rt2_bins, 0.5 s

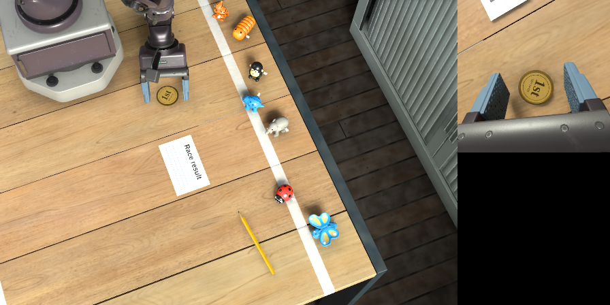R 177 177 738, 52 -13 -85, -24 -97 0, 71. Camera 852 85 1967, -37 13 -92, 31 95 1

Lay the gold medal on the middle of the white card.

0 129 128 123 130 130 128 171
